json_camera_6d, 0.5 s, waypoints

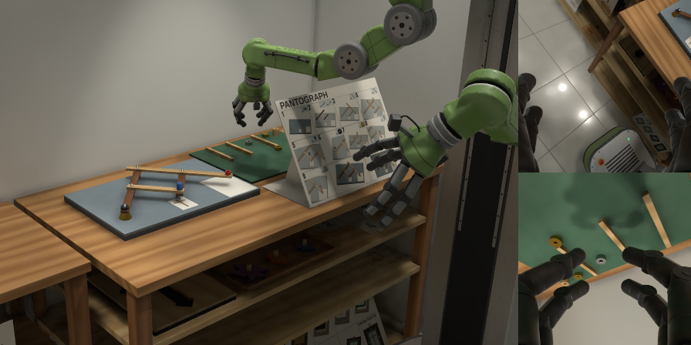R -23 -164 2178, -7 67 74, -99 5 -14, 34, tips 19 -25 146, 18 25 146, -18 25 146, -18 -25 146. L 200 26 1272, -66 58 47, -2 -65 76, 126, tips 18 74 147, 18 -74 147, -18 -74 147, -18 74 147. Base. Camera 809, 2 -93 -38
{"right": {"position": [-0.023, -0.164, 2.178], "rotation": [0.126, 0.741, -0.660, -0.989, 0.046, -0.138], "gripper": 0.034, "thumb": [0.019, -0.025, 0.146], "index": [0.018, 0.025, 0.146], "middle": [-0.018, 0.025, 0.146], "ring": [-0.018, -0.025, 0.146]}, "left": {"position": [0.200, 0.026, 1.272], "rotation": [-0.748, -0.495, -0.443, -0.022, -0.648, 0.762], "gripper": 0.126, "thumb": [0.018, 0.074, 0.147], "index": [0.018, -0.074, 0.147], "middle": [-0.018, -0.074, 0.147], "ring": [-0.018, 0.074, 0.147]}, "base": [0.000, 0.000, 0.000]}

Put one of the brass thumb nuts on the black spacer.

{"right": {"position": [0.065, -0.151, 2.253], "rotation": [0.206, 0.392, -0.897, -0.978, 0.055, -0.201], "gripper": 0.034, "thumb": [0.019, -0.024, 0.146], "index": [0.018, 0.025, 0.146], "middle": [-0.018, 0.025, 0.146], "ring": [-0.018, -0.025, 0.146]}, "left": {"position": [0.201, 0.024, 1.273], "rotation": [-0.747, -0.496, -0.443, -0.023, -0.647, 0.762], "gripper": 0.126, "thumb": [0.018, 0.074, 0.147], "index": [0.018, -0.074, 0.147], "middle": [-0.018, -0.074, 0.147], "ring": [-0.018, 0.074, 0.147]}, "base": [0.000, 0.000, 0.000]}
